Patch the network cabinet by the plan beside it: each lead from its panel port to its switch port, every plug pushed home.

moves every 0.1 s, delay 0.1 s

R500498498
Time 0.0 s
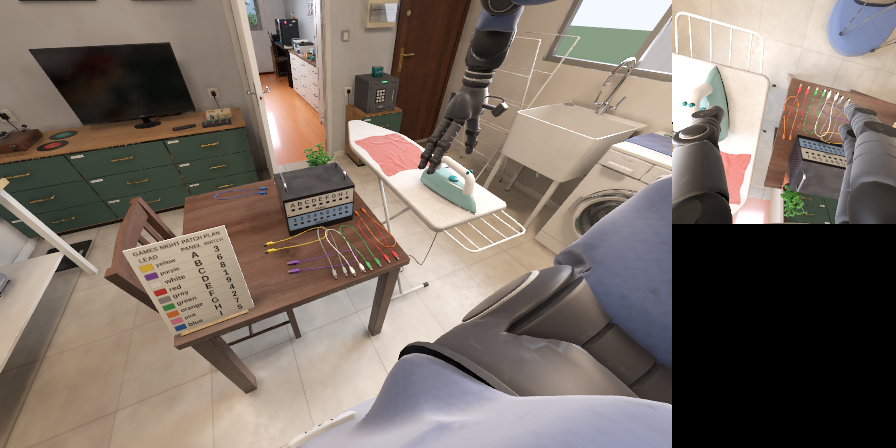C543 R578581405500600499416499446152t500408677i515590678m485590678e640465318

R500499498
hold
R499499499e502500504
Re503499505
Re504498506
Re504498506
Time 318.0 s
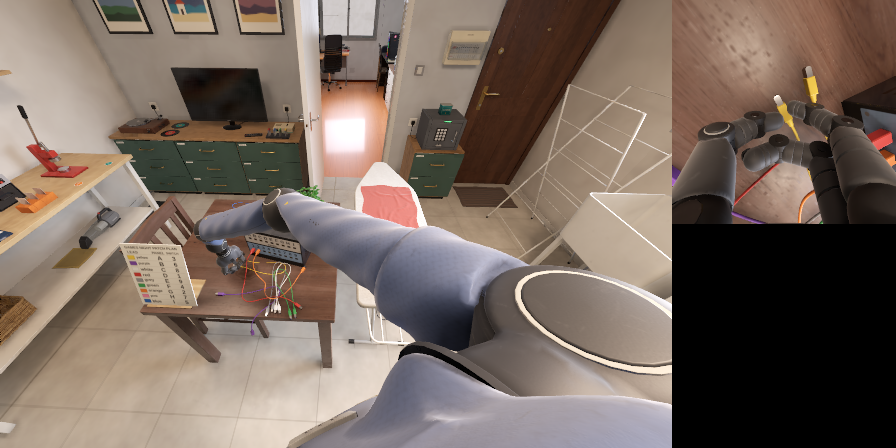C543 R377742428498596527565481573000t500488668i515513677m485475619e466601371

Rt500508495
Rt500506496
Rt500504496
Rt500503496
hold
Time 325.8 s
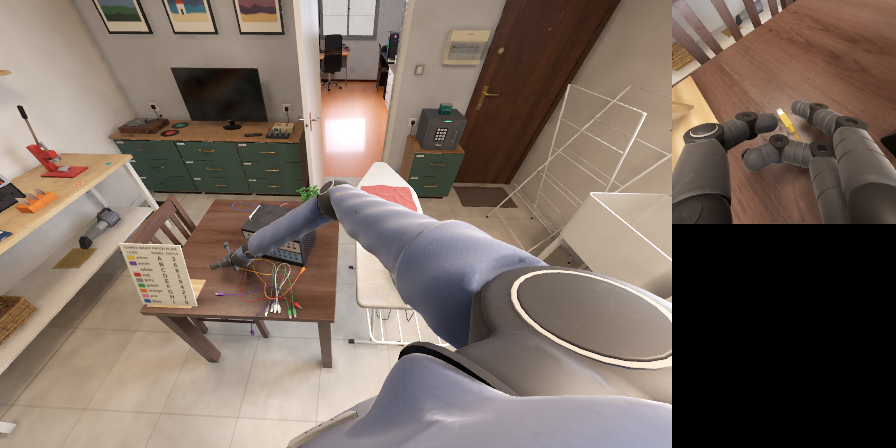C543 R361737430438567541569523568000t500481662i515519678m485475619e499608387

R499510499
R500506499
R500503498
hold
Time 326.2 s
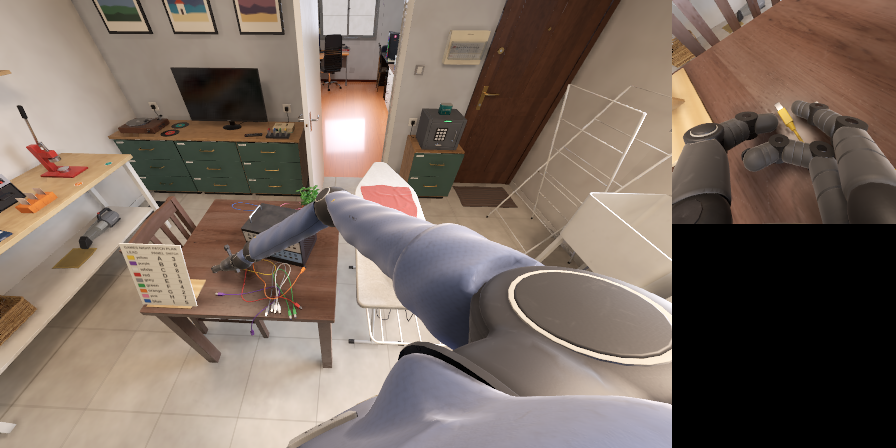C543 R361742430437567540569523569000t500481662i515519678m485475619e498610385

hold
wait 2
R500500499501500501500
R500502499
R500503499
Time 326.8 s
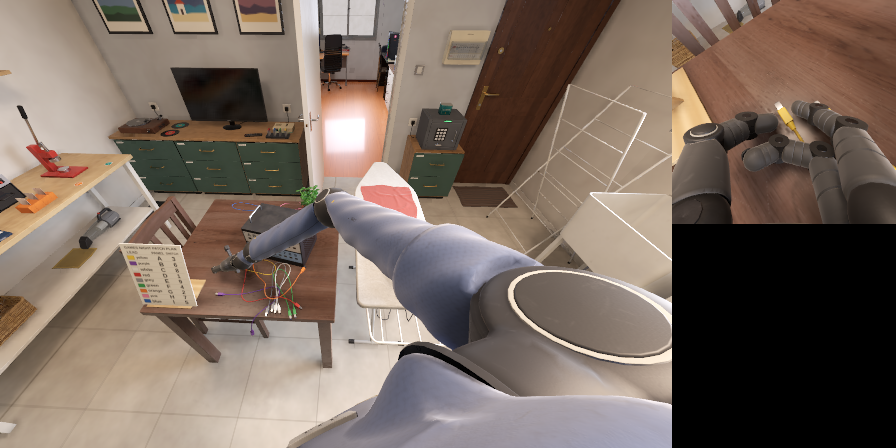C543 R361742430437566541569523569000t500481662i515519678m485475619e498611384

R500500499
hold
hold
R500500499
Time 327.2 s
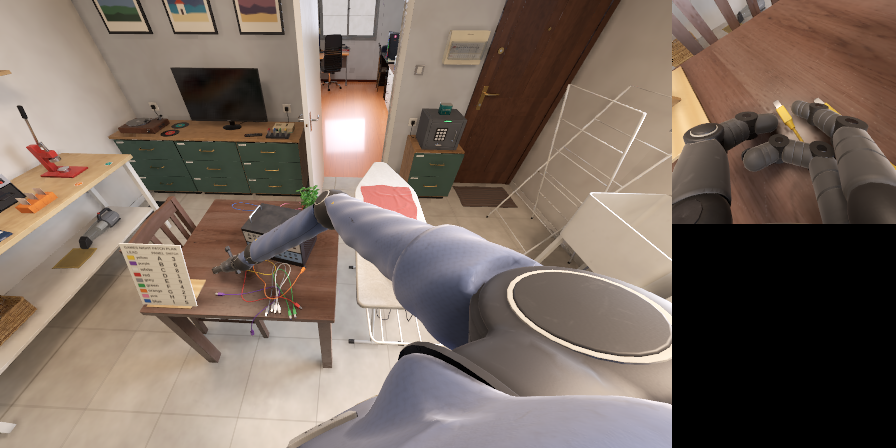C543 R361743430437566541569523569000t500481662i515519678m485475619e498612384

hold
R500500498
hold
hold
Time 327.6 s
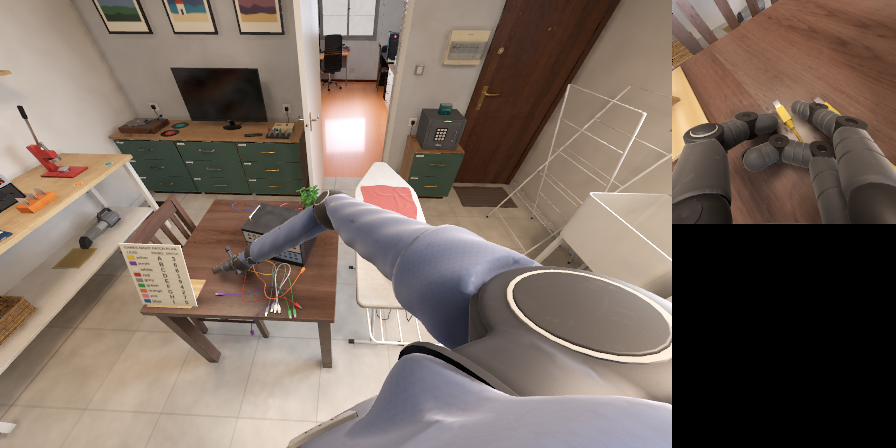C543 R361743430437566541569523569000t500481662i515518678m485475619e497612384

R500501498
Ri500501501
R500501498
Ri500502501
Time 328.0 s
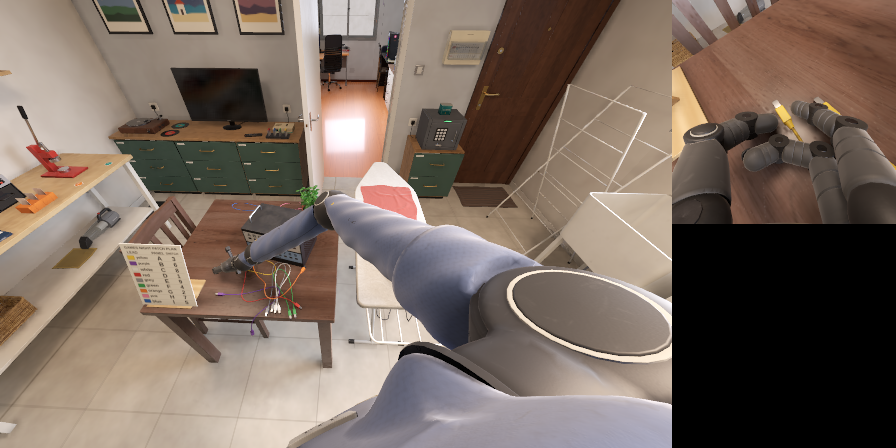C543 R361743430437565541569523569000t500481662i515518678m485475619e497612384

Ri500503501
Ri500504501
Rt500509501i500503501
Rt500508503i500482492
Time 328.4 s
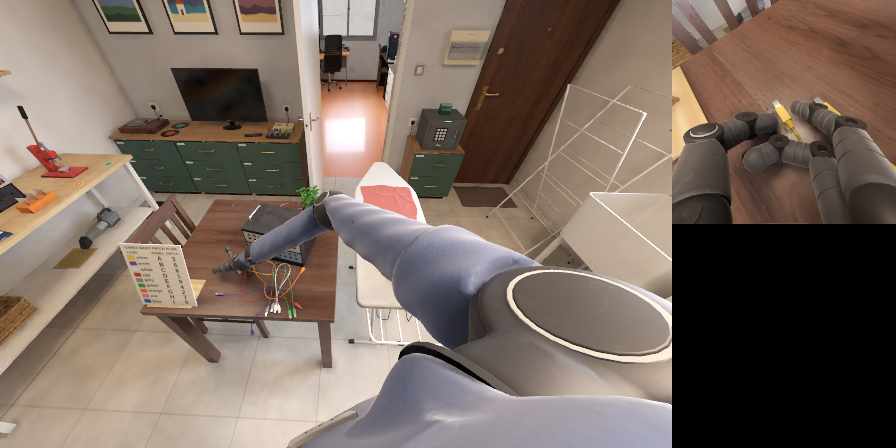C543 R360743430437565541569523569000t500481662i515518678m485475619e497612384

Rt500506504
Rt500501504i500484493
Rt500503503
Rt500505501
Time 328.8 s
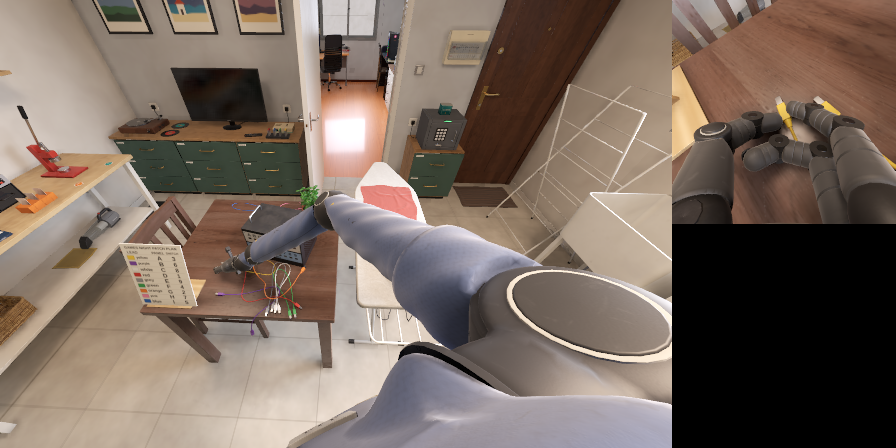C543 R361744430437566541569523569000t500487666i515511675m485475619e497612384

R499501499t500507499
Rt500508496
Rt500508495
Rt500507495
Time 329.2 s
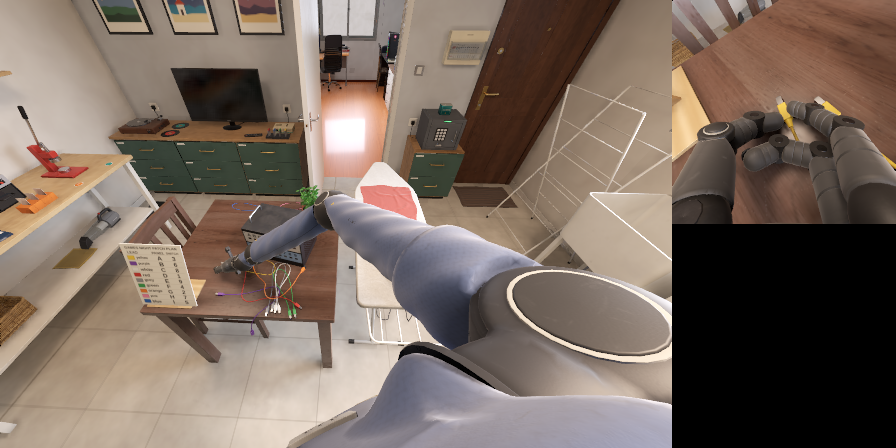C543 R360744430436566541568523569000t500488667i515513676m485475619e497612384

Rt500506495
hold
Rt500507495
Rt500509495
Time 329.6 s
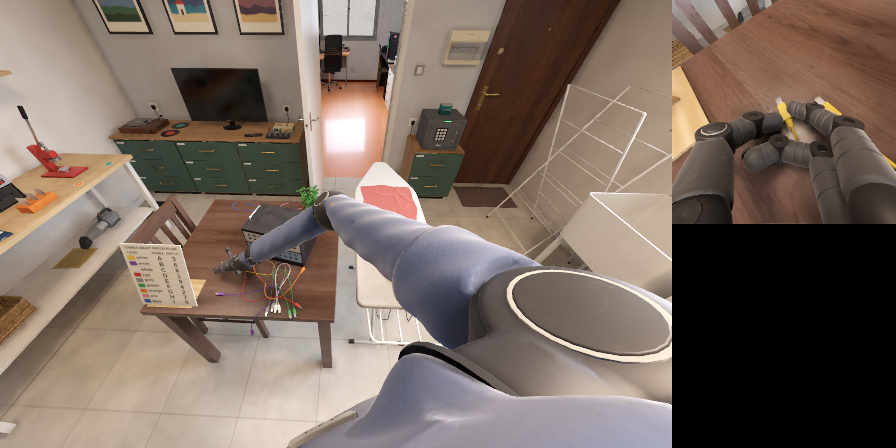C543 R360744430436566541568523569000t500487665i515512676m485475619e497612384

Rt500510495
R501499499t500511494
Rt500513494
hold
hold
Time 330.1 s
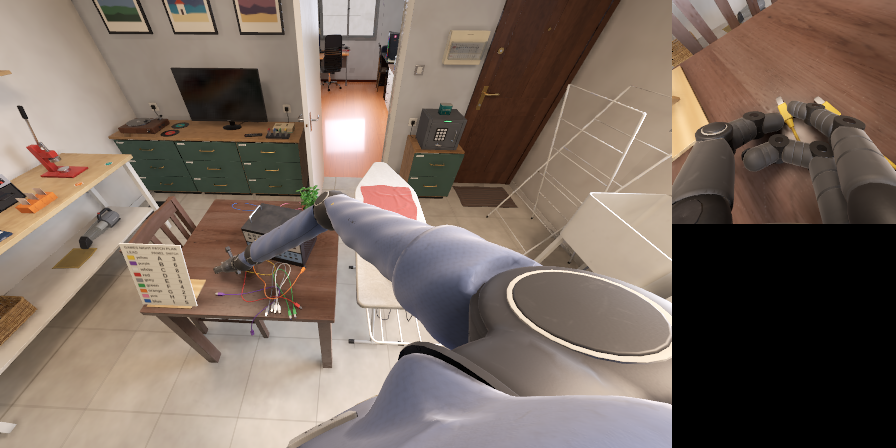C543 R360744430437566541568523569000t500489665i515514676m485475619e497612384

Rt500484504i500509501
Rt500486503i500513502
Rt500488501i500514502
Rt500490498i500508502
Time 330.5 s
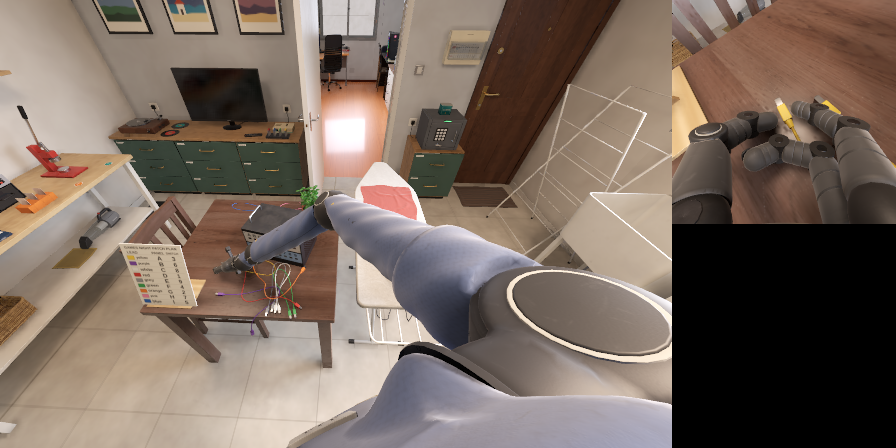C543 R360744430437566541568523569000t500477668i515520676m485475619e497612384

Rt500498500i500506504
R500500499t500501501i500501503
Rt500505502i500498503
Ri500497502
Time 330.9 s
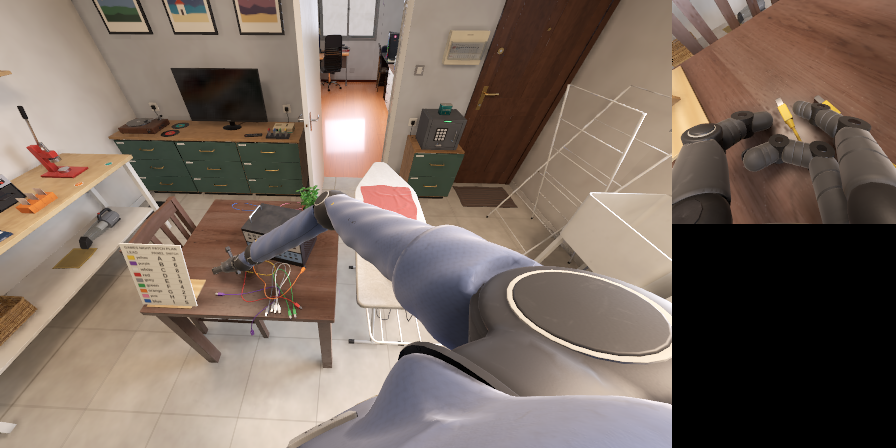C543 R361743430437566541569523569000t500476668i515519678m485475619e497612384

Rt500502501i500497502
Rt500500501i500499501
Ri500501499
Ri500504498
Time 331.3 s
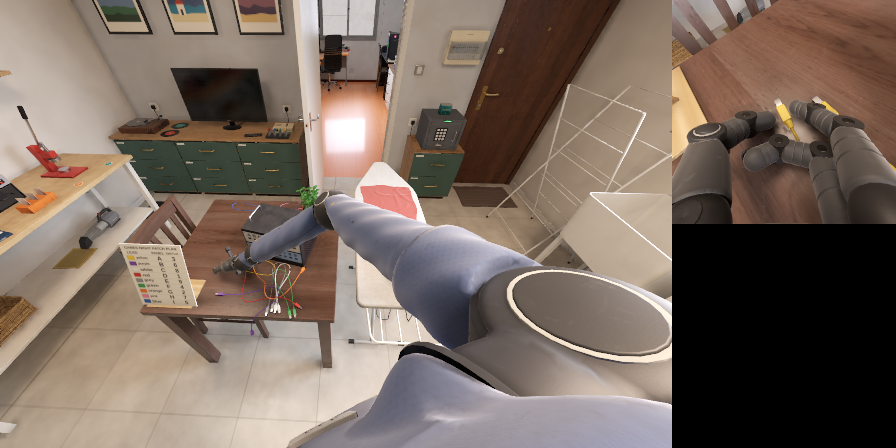C543 R361743431437565541569523569000t500478669i515516678m485475619e497612384

Ri500508498
R500496498i500508498
R500493498t500502497i500509500
R500491499i500503501
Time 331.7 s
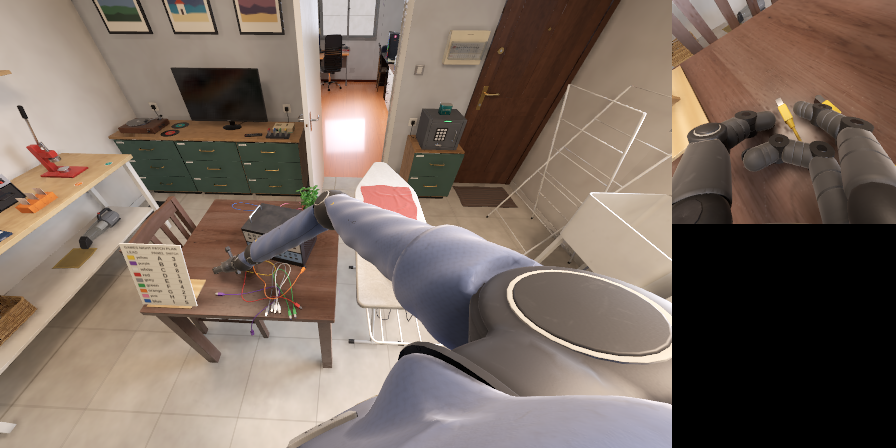C543 R361743430437566541569523569000t500478668i515524676m485475619e498611384

R500491499t500500499i500497502
R500493500i500494502
R499495499t500499502
hold
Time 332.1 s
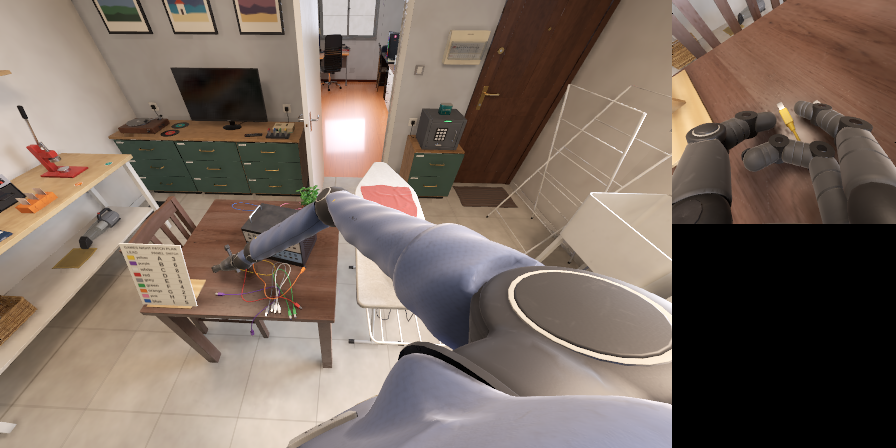C543 R361741430437566541569523569000t500478667i515521678m485475619e498610385

Ri500498500
Rt500500501
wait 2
R499496500499502500500
R498495500498504500500
R498499500498503500500
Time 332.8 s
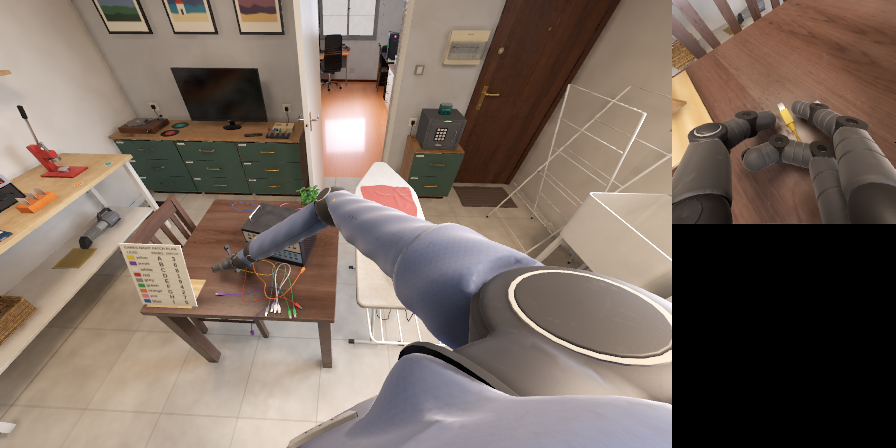C543 R360740430437566541570524567000t500478669i515519678m485475619e498610385

R499506499
R500506499
R500502499
hold
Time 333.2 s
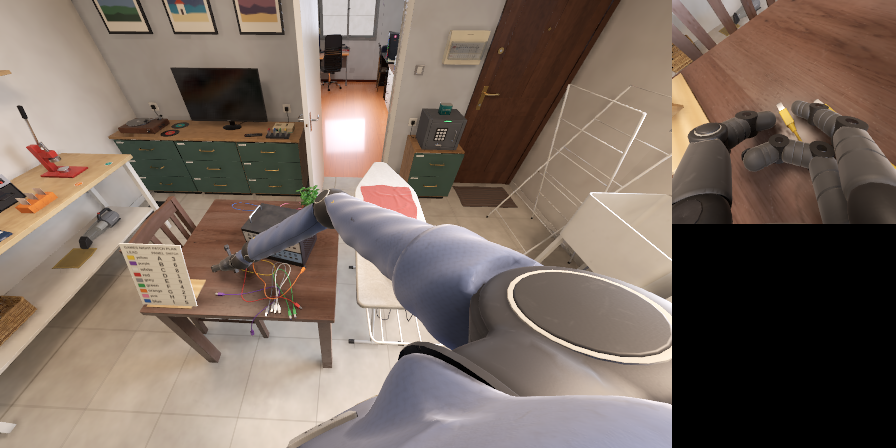C543 R360742431438567541571525566000t500478669i515519678m485475619e497611384

hold
hold
R500501499
R500503498
R500503498
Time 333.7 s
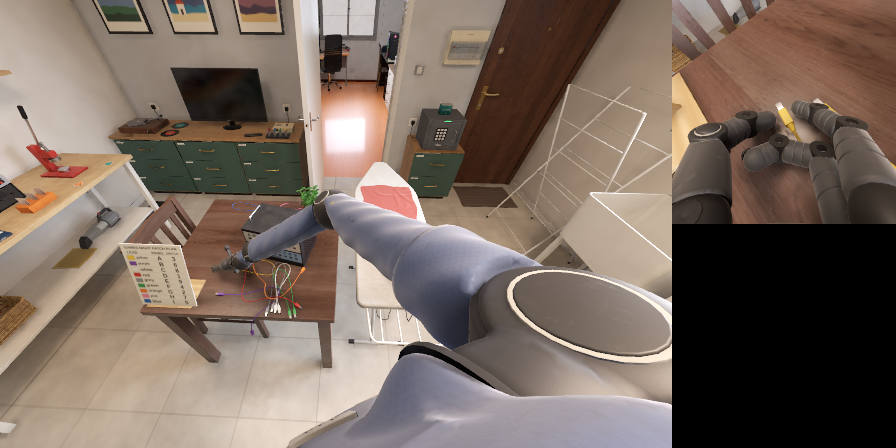C543 R360743430438567541571525566000t500478669i515519678m485475619e497612384

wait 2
Ri500501501
hold
Ri500502501
hold
R500500499i500503501
hold
Ri500504501
Ri500505501
hold
Ri500506502
R500500499t500509499i500487497
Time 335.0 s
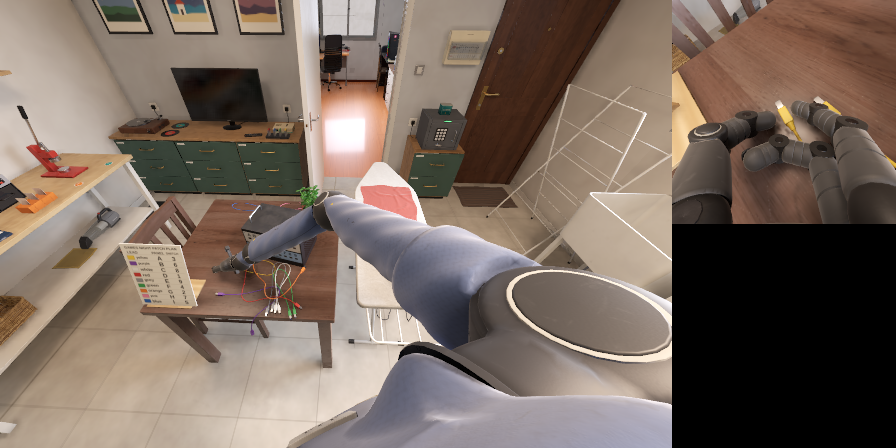C543 R360743431438567542571525566000t500478669i515518678m485475619e497612384

Ri500482493
hold
Rt500507498i500490494
R500500499t500511495i500491495
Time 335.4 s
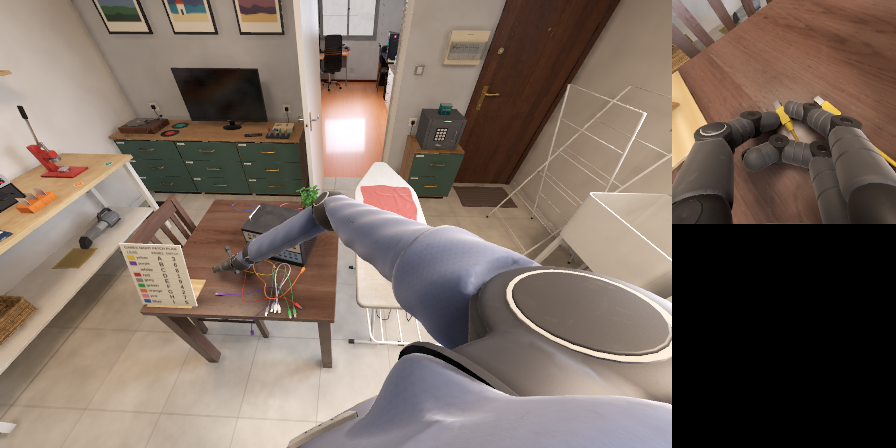C543 R360743431438567541571525566000t500484669i515509675m485475619e497613384

Rt500512494
Rt500513494
Rt500513494
Rt500514493
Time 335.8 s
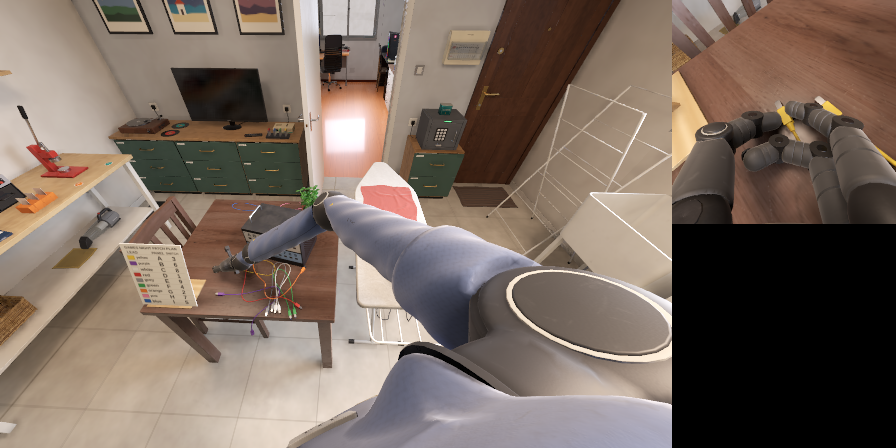C543 R360743430438567541571525566000t500486668i515511675m485475619e497613384

hold
hold
R498497502500501499500
R493492504
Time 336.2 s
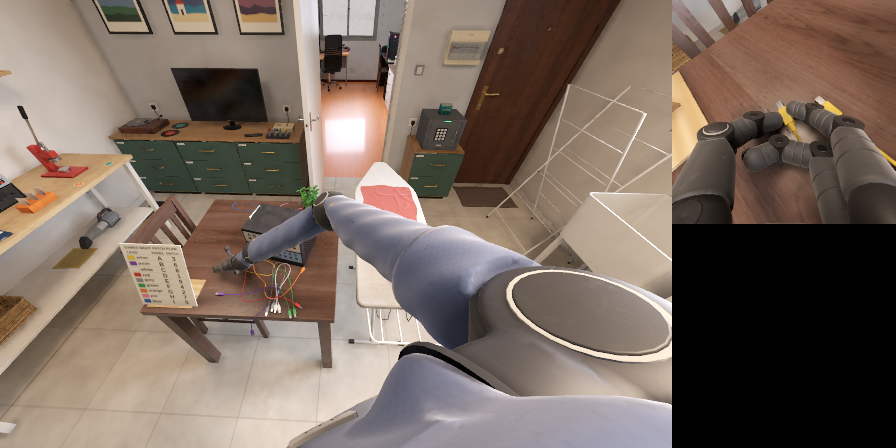C543 R360743431438567541571525565000t500488668i515512675m485475619e496612384

R484484508500500498500
R476477511499500498500
R468477518498503499500
R463481522497506500500
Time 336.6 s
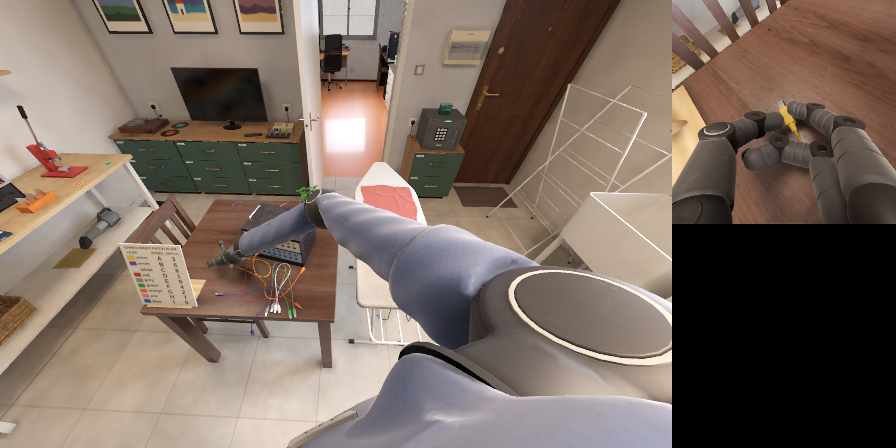C543 R350736436440569541573525564000t500489668i515513675m485475619e488609381

R462486523496506500500
R464487524497506501500
R469482523498506502500
R474473520498505503500
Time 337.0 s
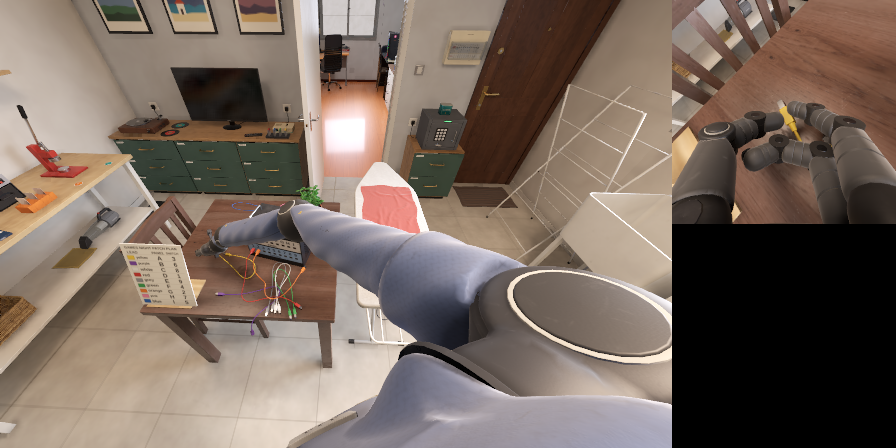C543 R335731447442570542577529557000t500489668i515513675m485475619e469612368

R485465515498504504500
R499463507499503505500
R510460503501501506500
R516458497500500506500
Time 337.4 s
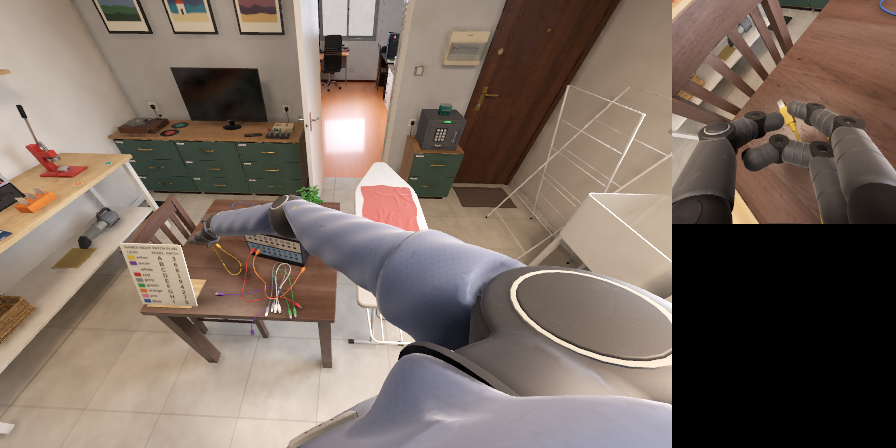C543 R333716452440567544577535553000t500489668i515513675m485475619e474604375

R521455493500500506500
R524457487500502506500
R527464480501505505500
R528471473501508504500
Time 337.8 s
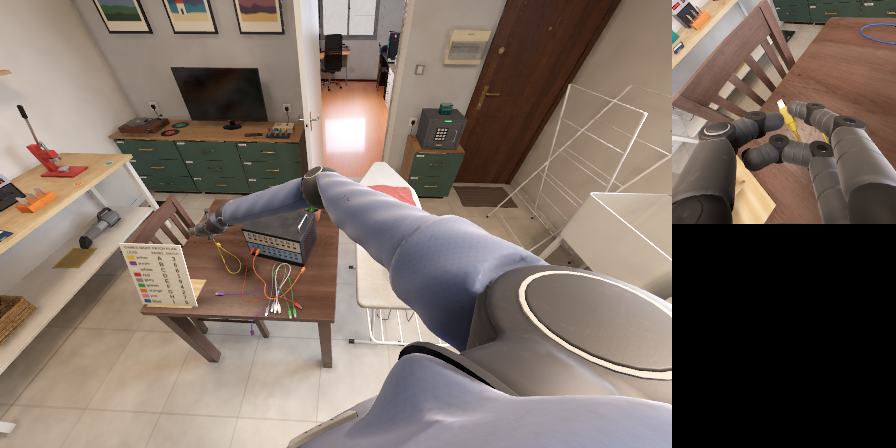C543 R342699447436561547576541550000t500489668i515513675m485475619e494593390

R531477468501511502500e535500513
R532483465500513501500e528503509
R533487464500515501500e522507505
R532487463501515501500e518511502
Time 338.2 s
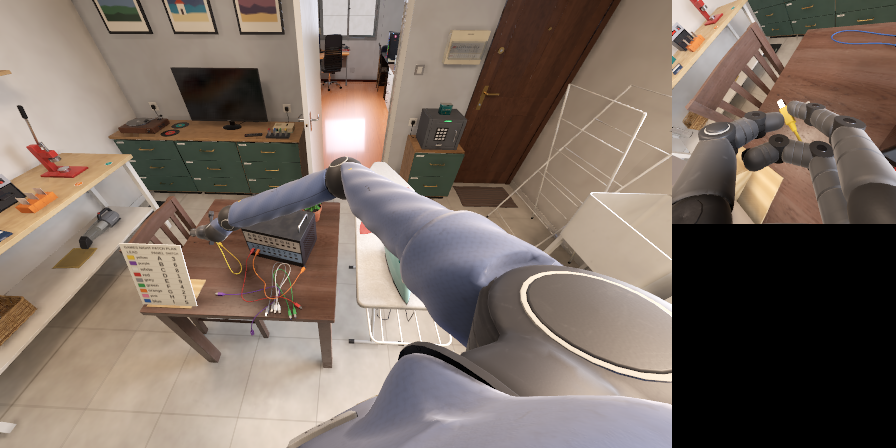C543 R356691434444560558583543535000t500489667i515513675m485475619e508592395

R532488463501515501500
R533489463501516500500
R531490465501515500500
R525491471501512500500
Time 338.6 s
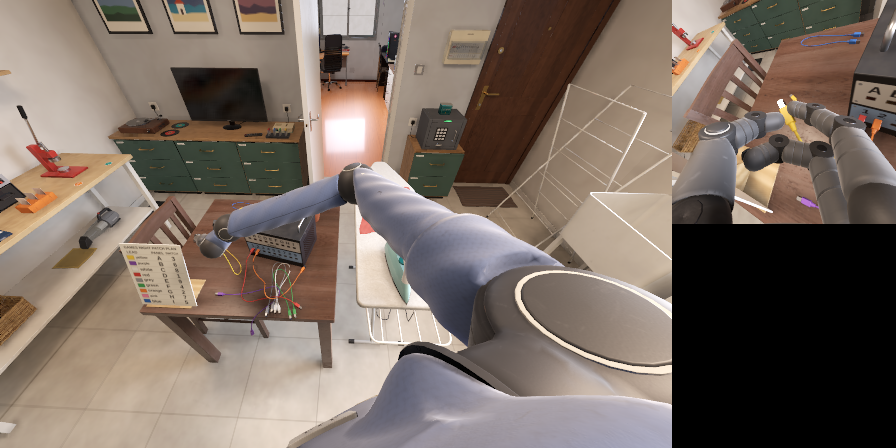C543 R370686419457558569588544518000t500489667i515513675m485475619e516600395

R517494480501509499500
R508497489501505499500
hold
hold
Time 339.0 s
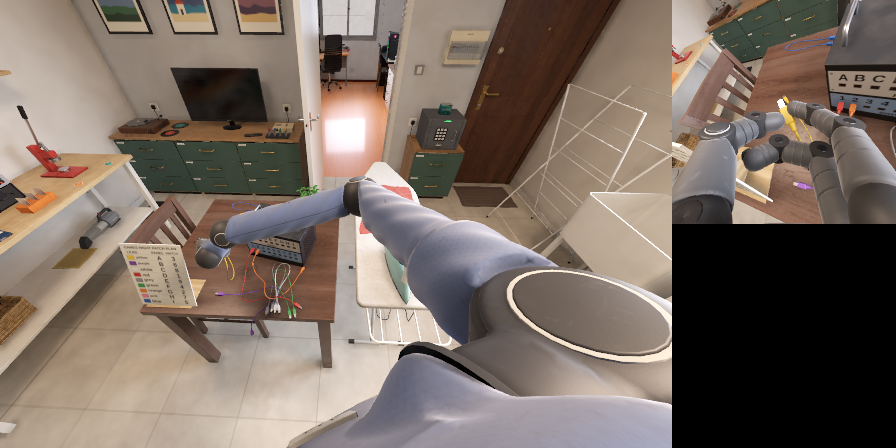C543 R375684415462558572589544511000t500489667i515513675m485475619e517606393

hold
hold
hold
hold
R501499498
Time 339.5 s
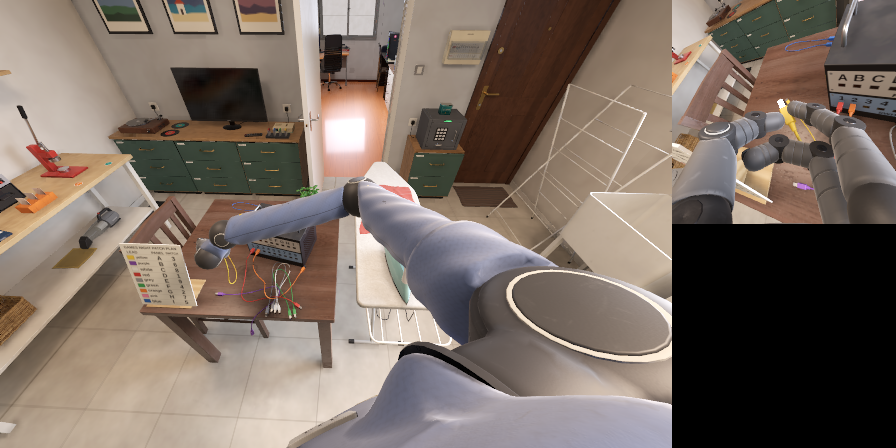C543 R375684414463558573589544511000t500489667i515513675m485475619e517607393

hold
hold
hold
R502502496499502500500
R506505493499506501500
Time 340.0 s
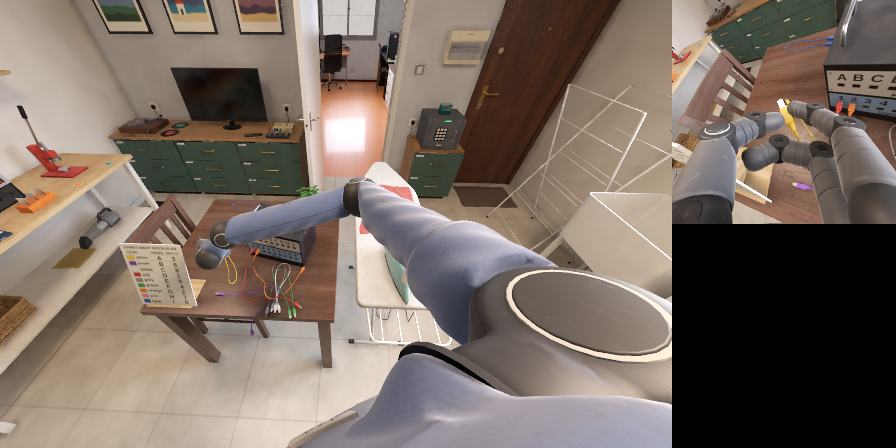C543 R376684414463558573589544511000t500489667i515513675m485475619e518608392

R512511488498511502500
R517516484497516503500
R521520482496519504500
R523521480496521504500
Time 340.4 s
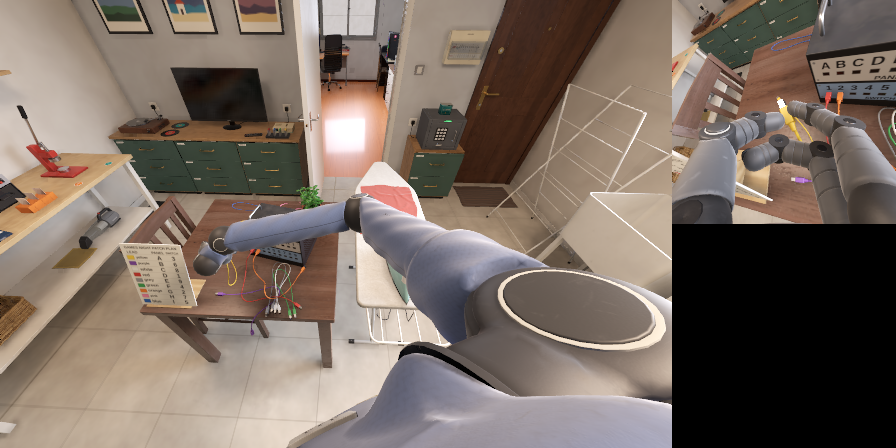C543 R382690410474561575588547493000t500489667i515513675m485475619e519628382

R524523481497523505500
R524527482497525506500
R522530487497524509500
R520534494497520514500
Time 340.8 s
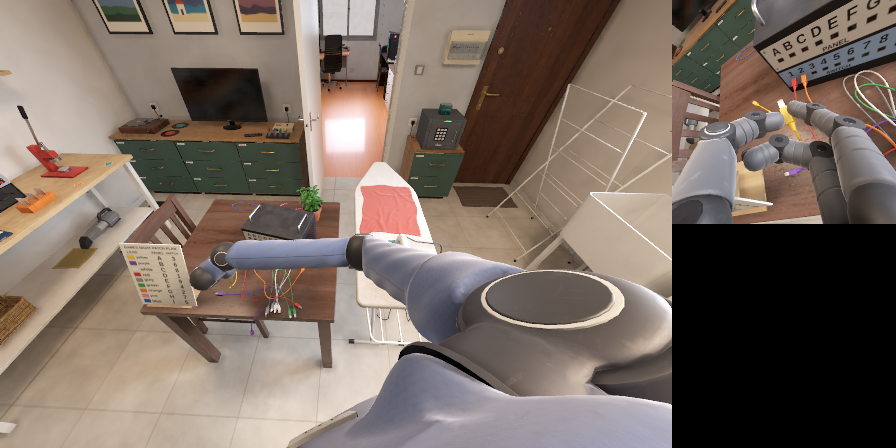C543 R392701403494565576576552462000t500489667i515513675m485475619e521649366

R516535505497516519500
R512537513497512523500
R508534518499510525500
R507529521500509526500
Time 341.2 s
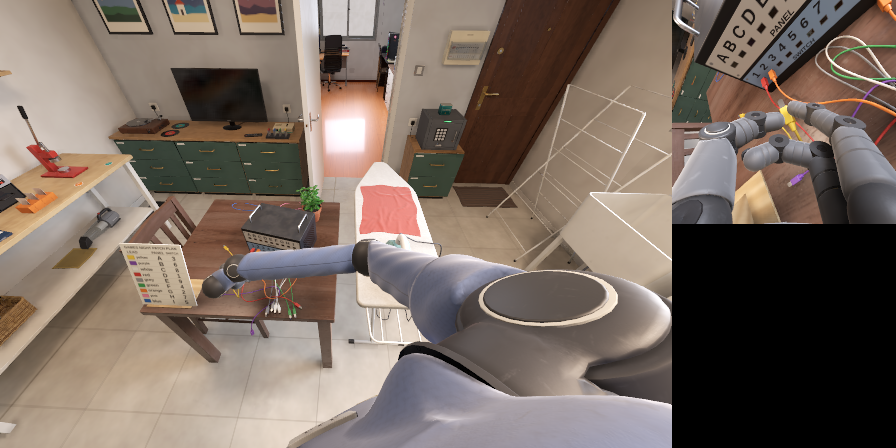C543 R398717406492566574548568445000t500489667i515513675m485475619e527642374

R506521519501506526500e512460531
R507512515503503524500e507458529
R506507511505500522500e496456527
R506505511506499522500e486458522
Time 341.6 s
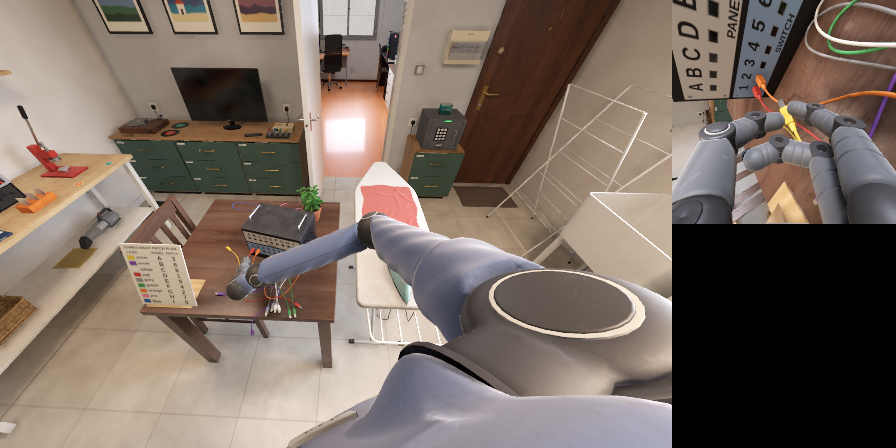C543 R401725414476558578516582444000t500489667i515513675m485475619e528624386

R506504512506500523500
R507503513507500523500
R507503512507500523500
R506503512507501525500
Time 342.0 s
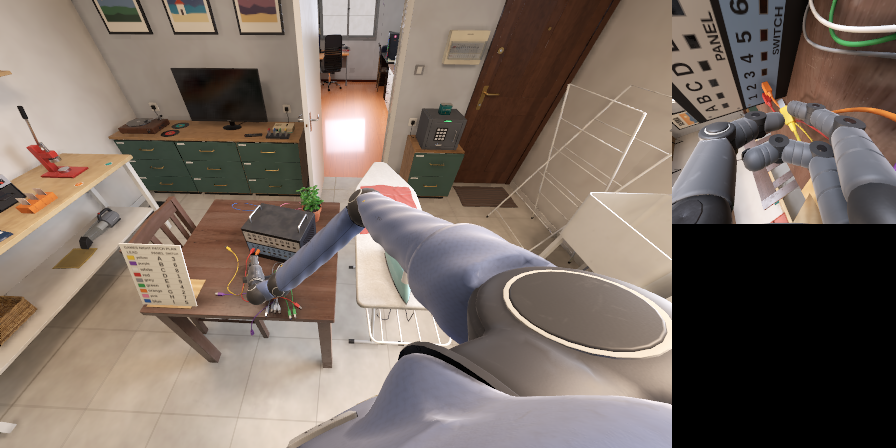C543 R403728420460540582488587452000t500489667i515513675m485475619e516611390

R505503515507501524500e468517484
R505504521507501522500e486535478
R506504520506501516500e502540479
R505503513504501510500e506532484
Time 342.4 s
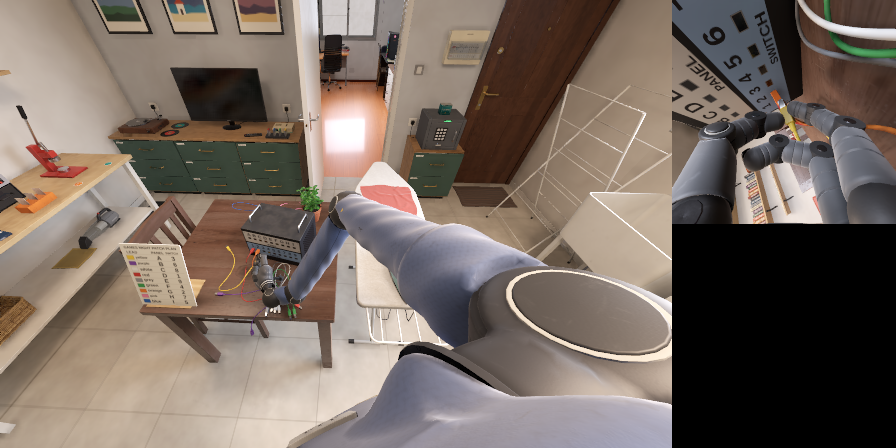C543 R406729428451518585459582459000t500489667i515513675m485475619e510621384

R502501506503501505500e505522489
R501500502502500503500e506516492
Re505511495
hold
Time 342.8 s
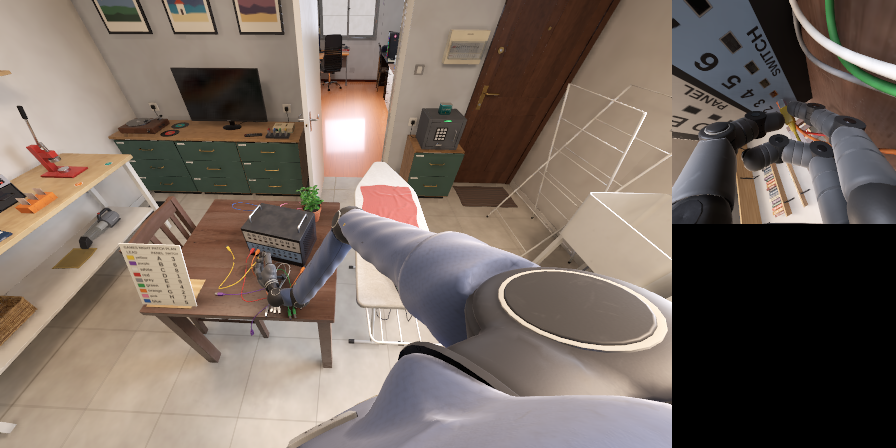C543 R406729431450512586453580462000t500489667i515513675m485475619e511626381

hold
hold
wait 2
R499498499
hold
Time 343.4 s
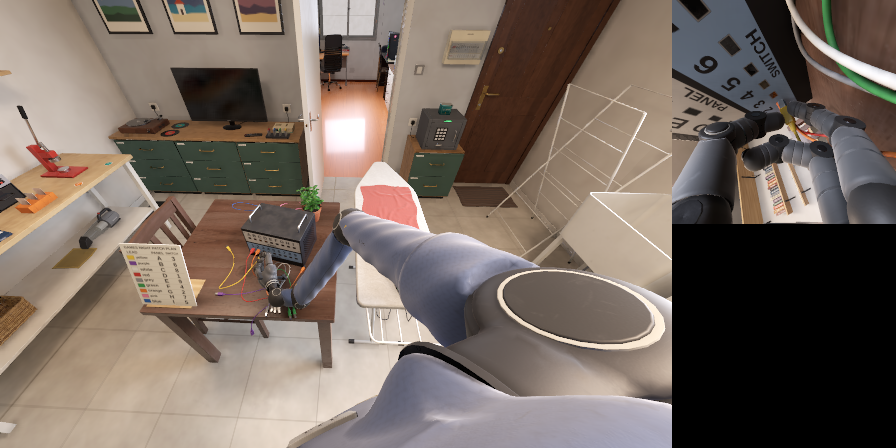C543 R406729431450512586453580462000t500489667i515513675m485475619e511627381

R500498499
hold
hold
R500497502502500500500e503505497
R501496505503499499500e506507497
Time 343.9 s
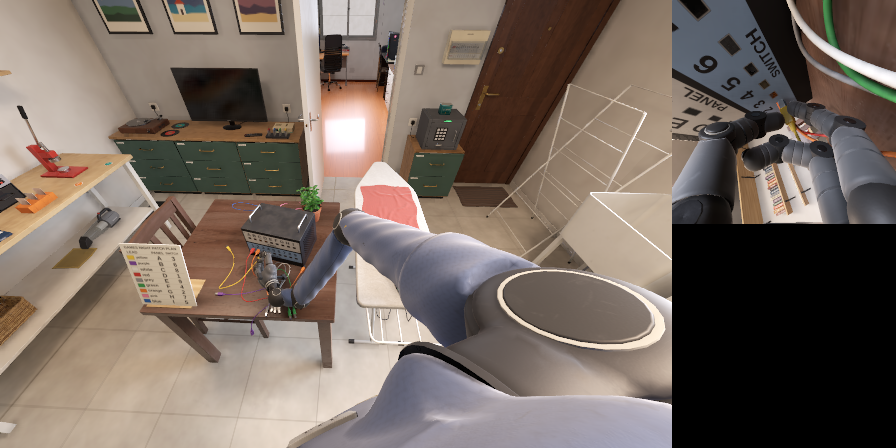C543 R406729432450511586453580462000t500489667i515513675m485475619e511627381

R502497505503499499500e508508497
R502497504503498500500e508508497
R501498503e508509496
R501498502502499500500e507508497
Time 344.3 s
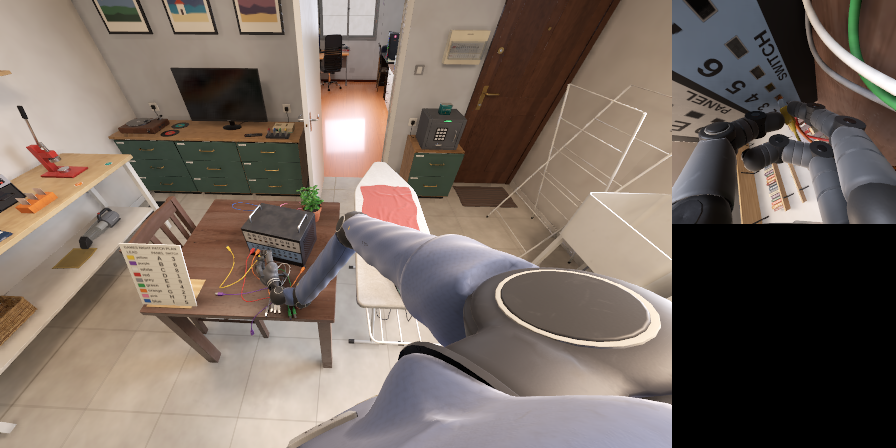C543 R407728434448508585454581464000t500489667i515513675m485475619e514630380

Re504506497
hold
hold
hold
